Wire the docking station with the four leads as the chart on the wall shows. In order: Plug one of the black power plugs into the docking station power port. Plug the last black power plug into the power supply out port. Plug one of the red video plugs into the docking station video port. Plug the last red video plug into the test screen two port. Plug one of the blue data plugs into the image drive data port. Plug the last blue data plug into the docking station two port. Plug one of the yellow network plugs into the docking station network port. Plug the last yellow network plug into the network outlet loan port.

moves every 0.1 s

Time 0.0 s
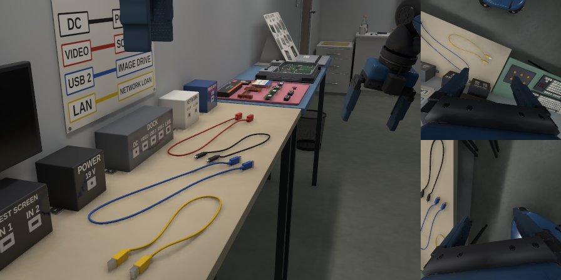C519 R580563474479595522598521501094e637530399 L479512383500600500486500401094e544479344

R500500500500500500460 L500500500500500500460
R497500496499501500460 L500501498500500502460
R493500489498502500460 L501503496501500504460
R486501480496503500500 L503507491501499508500
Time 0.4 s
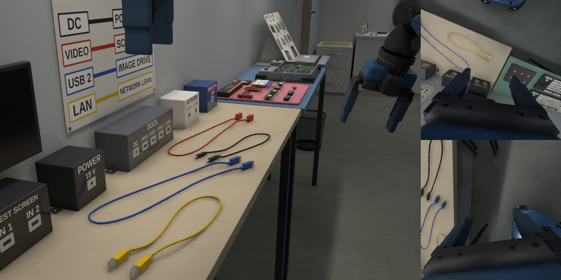C519 R578564472480596521598521499094e637530399 L479513382497600501486500401087e545481343

R479502470493504500500 L505509486501499512460
R474503463491506500460 L509514479502499514467
R471503458490507500460 L513519470502499514500
R469503455489507500500 L517524463502499511500
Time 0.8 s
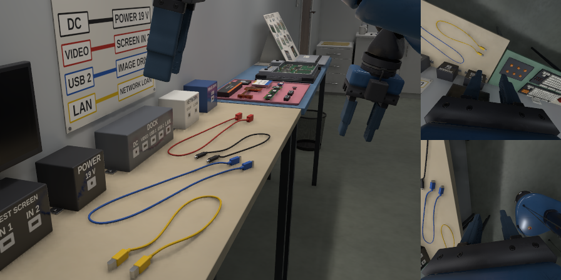C519 R566565454482598509597519486034e638530402 L484520371475597503488500401040e556501336

R468503455488507500500 L520526461501500506500
R467503455488507500500 L520528460500500503500
R467503455489507500500 L520528461500500502500
R468503455489507500500 L521528461500499502500
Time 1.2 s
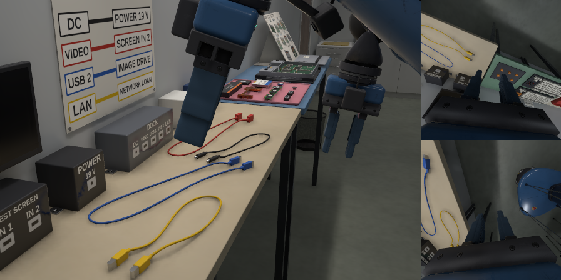C519 R553566436483598497595516475030e634531407 L492531356470595504488500401040e570517323

R468502455488507500500 L521527461500499502500
R467502455488507500500 L521527461500500502500
R467502455489507500500 L521527461
R467502455489508500500 L521527460500500501500
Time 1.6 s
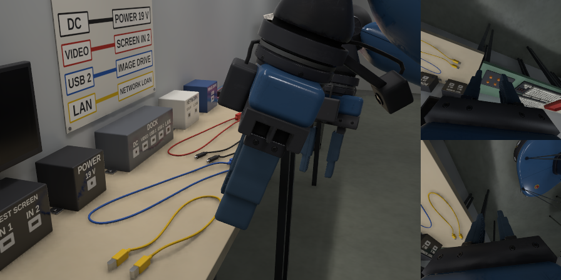C519 R538568414483597482592509461030e625531409 L502544337467594505488501401040e586526312

R468502455489508500500 L521527460500500502500
R470502458489507500500 L521527461500500502500
R472501463490506500500 L521527461500499502500
R478500471492505500500 L519525464500499502500
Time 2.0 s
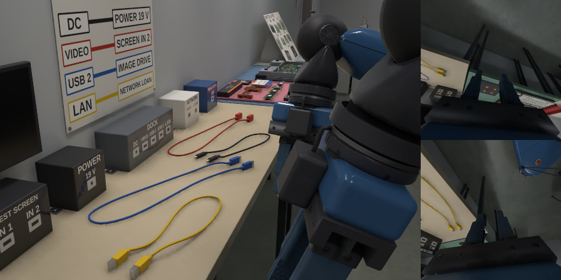C519 R525569396481593470587502451030e616530409 L512556319464593505489501401040e604530304

R485500480494503501500 L518522468500500502500
R492500489497502501500 L514517475
L509512483499500501500
R499500500 L505507491
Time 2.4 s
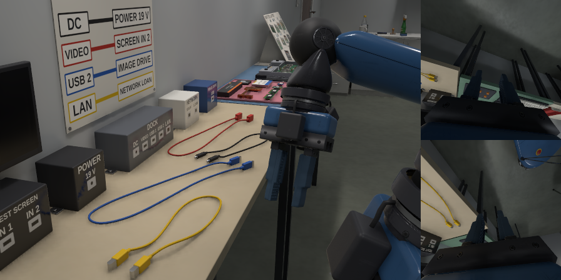C519 R523569392480592467586500449030e613529409 L517563310462592505488500401040e615531302

L502502497
hold
L500500500
hold
B501498499
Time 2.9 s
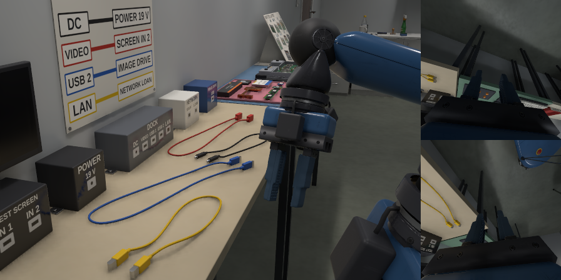C519 R522569392480592467586500449030e613529409 L517563309462592504488500401040e616531302

B505493498
B511485496
B516478493
B521471490
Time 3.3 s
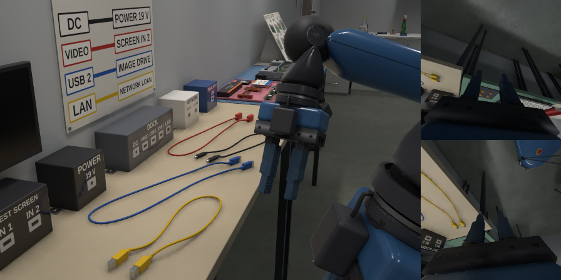C519 R520569399479592467585501447030e610529416 L514563316462592505487500401040e612531308

B525466489
B528460487
B531456486
B534452485
